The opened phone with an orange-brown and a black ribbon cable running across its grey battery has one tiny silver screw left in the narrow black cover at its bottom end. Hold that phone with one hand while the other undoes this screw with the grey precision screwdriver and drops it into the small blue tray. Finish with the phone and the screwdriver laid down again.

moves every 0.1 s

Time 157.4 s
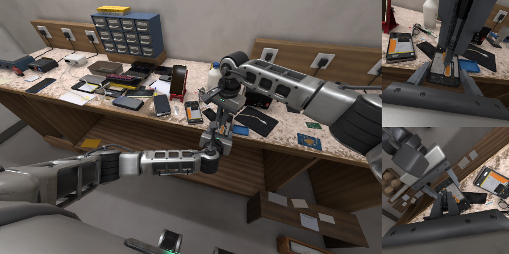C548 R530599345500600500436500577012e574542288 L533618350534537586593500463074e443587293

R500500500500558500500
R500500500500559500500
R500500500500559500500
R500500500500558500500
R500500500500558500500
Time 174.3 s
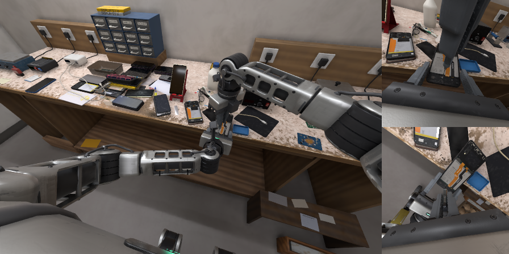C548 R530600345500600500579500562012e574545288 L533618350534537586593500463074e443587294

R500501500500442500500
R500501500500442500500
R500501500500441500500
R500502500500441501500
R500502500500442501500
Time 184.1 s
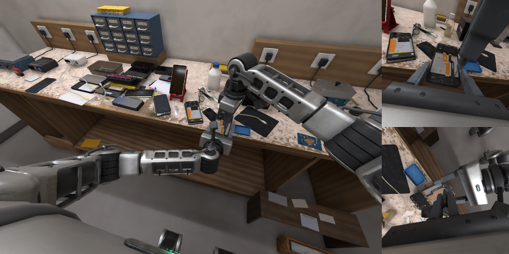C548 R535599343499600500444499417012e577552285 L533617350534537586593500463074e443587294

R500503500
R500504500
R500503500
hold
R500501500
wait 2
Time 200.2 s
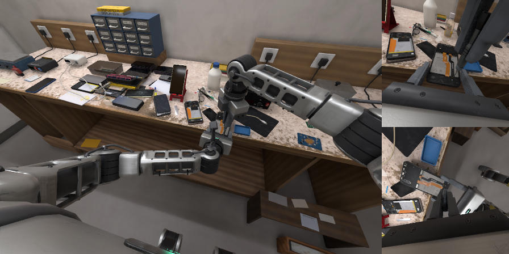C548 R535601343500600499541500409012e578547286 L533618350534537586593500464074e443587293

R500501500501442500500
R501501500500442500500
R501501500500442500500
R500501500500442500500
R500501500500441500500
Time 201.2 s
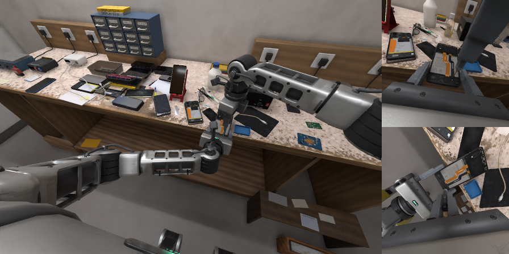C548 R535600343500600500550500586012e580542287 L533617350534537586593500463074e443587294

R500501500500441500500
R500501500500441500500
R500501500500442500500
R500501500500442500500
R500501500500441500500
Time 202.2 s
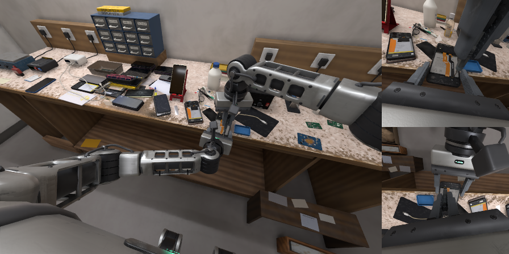C548 R535600343500600500400500490012e580539287 L533617350534537586593500463074e443587294

R500498500500466500500
R500496500500492500500
R500496500500522500500
R500498501500546500500
R500499501500557500500
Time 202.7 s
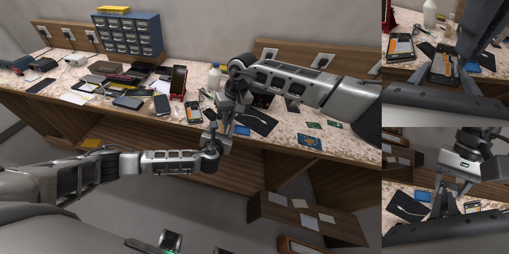C548 R535599343500600500400500495012e580538287 L533617350534537586593500463074e443587294

R500499500500558500500
R500500499500558500500e500507499
R500500500500558500500
R500500500500558500500
R500500500500558500500
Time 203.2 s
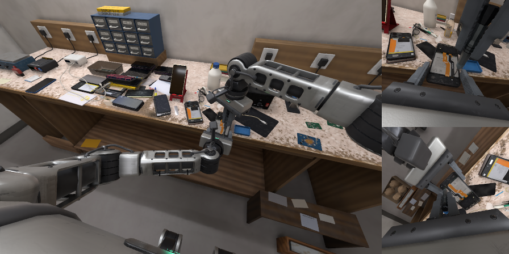C548 R535600343500600500450500586012e580541287 L533618350534537586593500463074e443587293

R500500499500559500500
R501500500500559500500
R501500500500558500500
R500500500500558500500
R499500499500558500500
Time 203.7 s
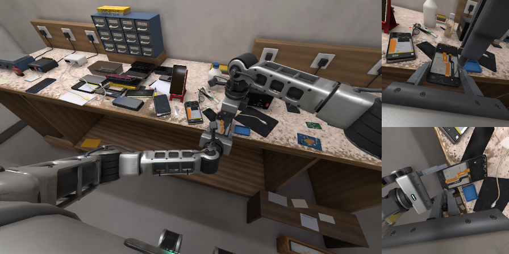C548 R535600343500600500554500584012e580542286 L533618350534537586593500463074e443587293

R499500499500558500500
R500499500500559500500
R500499500500559500500
R500500500499558500500
R500500500499558500500
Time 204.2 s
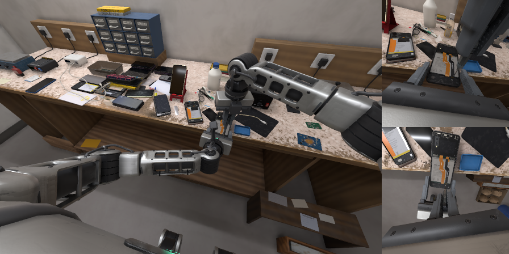C548 R535599343499600500600501490012e580544286 L533618350534537586593500463074e443587293

R500500500500558500500
R500500500500558499500
R500500500500559500500
R499500500500559500500
R500500500499558500500
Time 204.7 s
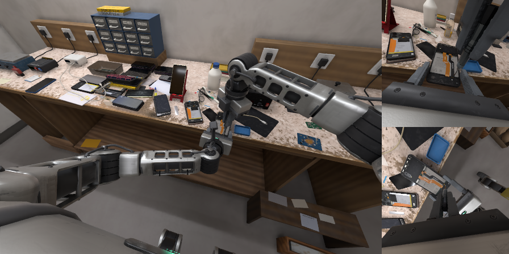C548 R535599343500600500537500407012e579546286 L533618350534537586593500463074e443587293

R500500500499558500500
R500500500500558500500
R499500500500554500500
R500500500500534500500
R500500500500513500500
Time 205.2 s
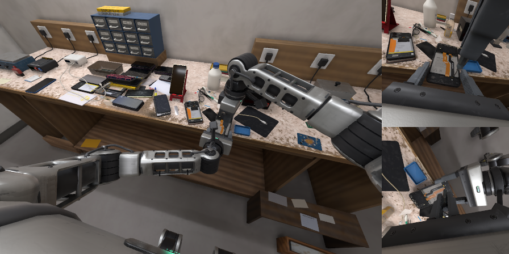C548 R535600343499600500446500416012e578549285 L533618350534537586593500463074e443587293

hold
hold
hold
R500501500
R500503500
R500504500
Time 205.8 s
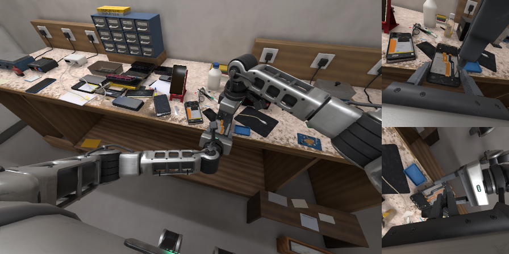C548 R535600343499600500444500417012e578549285 L533618350534537586593500463074e443587293

R499503500500496500500
R500502499500476500500
R500501499500454500500
R500501500500444500500
R500501500500442500500
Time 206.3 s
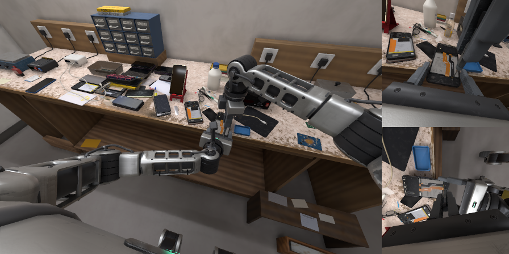C548 R535601343499600500509500400012e578547286 L533618350534537586593500464074e443587293

R500501499500441500500
R501501500501441500500
R500501500501442500500
R500501500500442500500
R500501500500442500500
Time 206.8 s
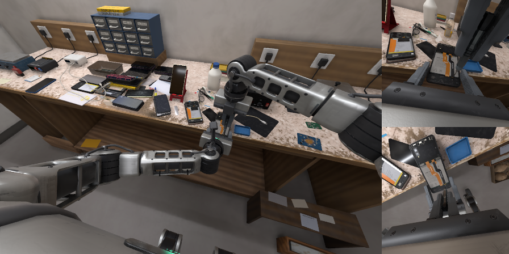C548 R535601343500600500593500463012e579545286 L533618350534537586593500464074e443587293

R500501500500442500500
R501501499500441500500
R501501500500441501500
R500501500500442501500
R500501500501442500500
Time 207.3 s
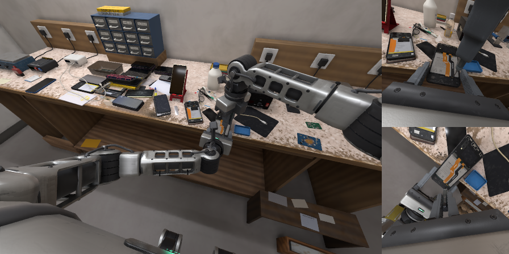C548 R535601343500600500575501566012e580542287 L533618350534537586593500464074e443587293

R500501500501442500500
R500501500500442500500
R500501500500441500500
R500501500500441500500
R500501500500442501500
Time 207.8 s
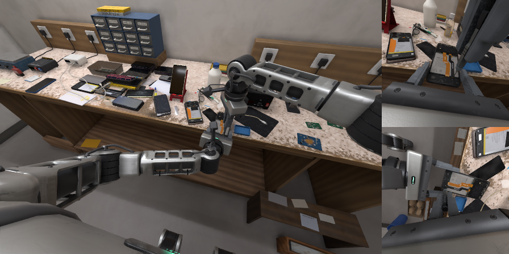C548 R535601343500600500476500597012e580540287 L533618350534537586593500463074e443587293

R500501500500442501500
R500501500500442500500
R500501500500442500500
R500501500500441500500
R500501500500441500500
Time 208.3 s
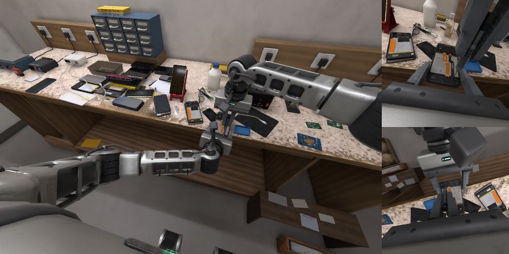C548 R535601343500600500403500522012e580539287 L533618350534537586593500463074e443587293

R499501500500442500500
R499501500500446500500
R500498500500466500500
R500496500500492500500
R500496500500522500500
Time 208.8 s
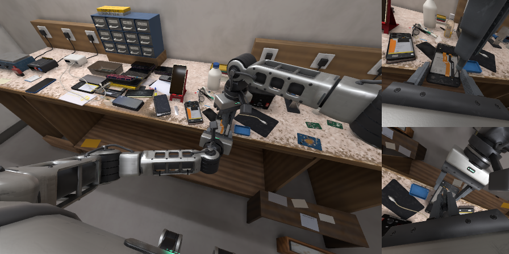C548 R535600343500600500406500467012e580538287 L533617350534537586593500463074e443587294

R500498500500546500500
R500499500500556500500e501505499
R500500500500558500500
R501500500500558500500
R501499500500558500500
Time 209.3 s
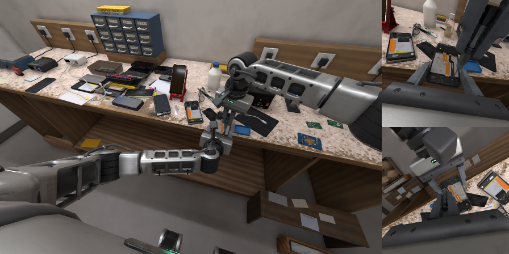C548 R535599343500600500424500565012e580539287 L533617350534537586593500463074e443587294

R500500499500559500500
R500500500500559500500
R500500500500558500500
R500500500500558500500
R500500500500558500500
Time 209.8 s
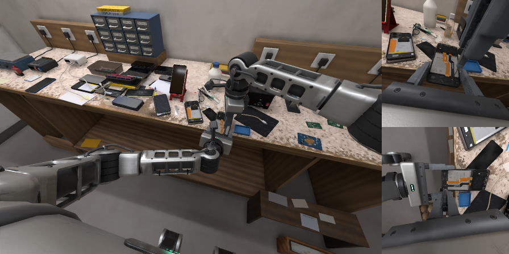C548 R535599343499600500524500597012e580540287 L533617350534537586593500463074e443587294

R500500500500558500500
R500500499500559500500
R500500499500559500500
R500499500499558500500
R499499500499558500500
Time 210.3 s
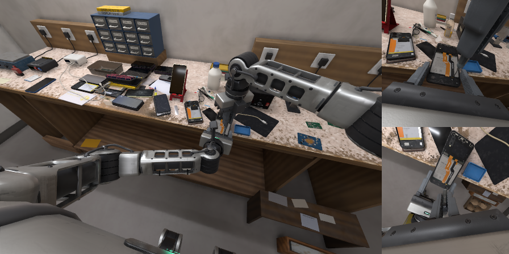C548 R535599343499600500597501523012e580541287 L533617350534537586593500463074e443587294

R499500500500558500500e498506500
R500501500500558499500
R500500500500559500500
R499500500500559500500
R500500500500558500500
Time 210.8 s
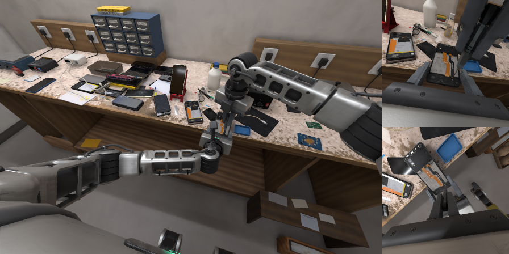C548 R535599343500600500565500424012e579544286 L533617350534537586593500463074e443587294

R500500500499558500500
R500499500499558500500
R500500500500558500500
R500500500500559500500
R500500500500555500500
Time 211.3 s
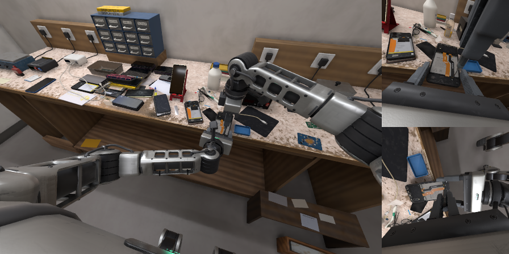C548 R535599343499600500462500407012e579547286 L533617350534537586593500463074e443587294

R500500500500534500500
R500500499500512500500
R500500500
hold
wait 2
R500501500
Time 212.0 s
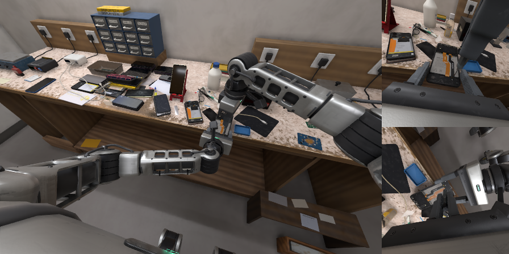C548 R535599343500600500445500417012e579547286 L533617350534537586593500463074e443587294

R500502500
R500504499
R500504499500496500500
R500502500500476500500
R500501500500454500500
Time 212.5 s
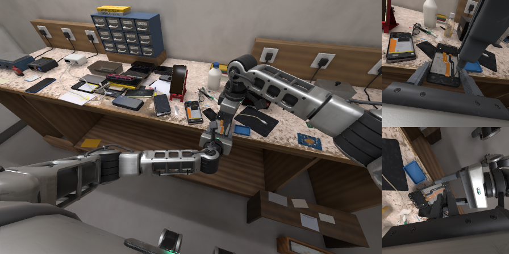C548 R535600343500600500458500409012e579548286 L533618350534537586593500464074e443587294

R500501499500444500500
R500501499500442500500
R500501500500442500500
R500501500500442500500
R500501500500442500500
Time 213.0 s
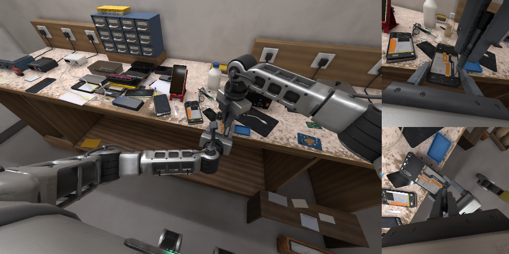C548 R535600343500600500560500420012e579545286 L533618350534537586593500464074e443587294

R500501500501441500500
R500501500501441500500
R501501500500442500500
R501501500500442500500
R500501500500442500500
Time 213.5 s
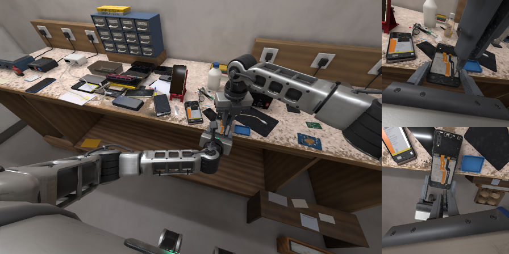C548 R535600343500600500599500517012e580542287 L533617350534537586593500464074e443587294

R500501500500442500500
R500501500500441500500
R500501500500441501500
R500501500500442501500
R500501500500442500500
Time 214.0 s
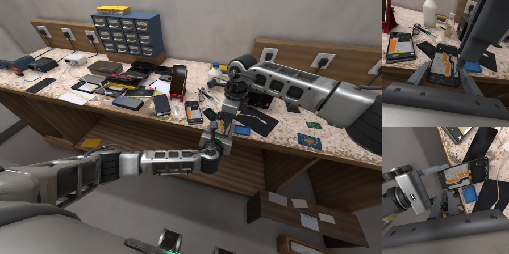C548 R535600343500600500530500595012e580540287 L533617350534537586593500463074e443587294

R500501500500442500500
R500501500500442500500
R500501499500441500500
R500501499500441500500
R500501500500442500500
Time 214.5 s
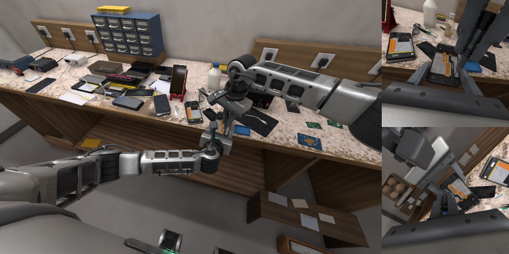C548 R535600343500600500429500570012e580539287 L533617350534537586593500463074e443587294

R500501500500442500500
R500501500500441500500
R499501500500441500500
R500501500500446500500
R500498500500466500500
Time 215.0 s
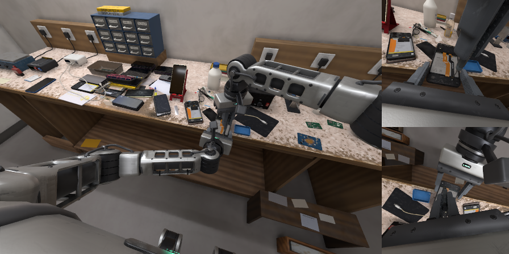C548 R535600343500600500404500471012e580538287 L533617350534537586593500464074e443587294

R500496500500492500500
R500496500500523500500
R500498500500546500500
R500499500500556500500
R500500500500558500500
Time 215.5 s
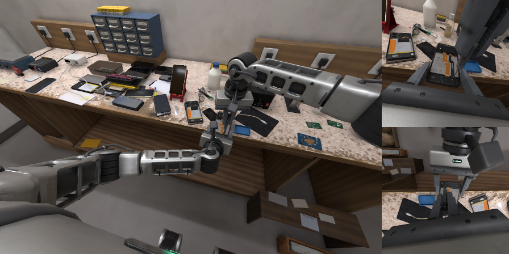C548 R535599343500600500401500517012e580537287 L533617350534537586593500463074e443587294

R500500500500558500500
R500500500500558500500e500506499
R500499500500558500500
R500500500500559500500
R500500500500559500500
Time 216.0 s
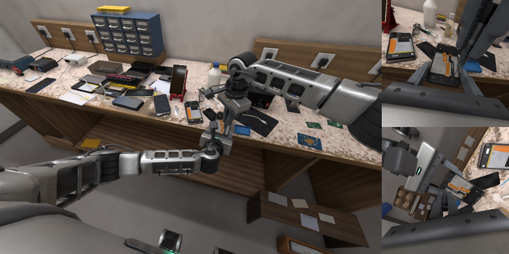C548 R535599343500600500470500595012e580539287 L533617350534537586593500463074e443587294

R500500500500558500500
R500500500500558500500
R500500499500558500500
R500500499500558500500
R500499500500559500500
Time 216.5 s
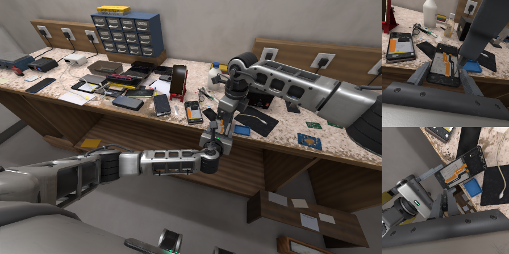C548 R535599343499600500571500571012e580541287 L533617350534537586593500463074e443587294

R500499500500559500500
R500500500500558500500
R500500500500558500500
R500500500499558500500
R499500500499558500500
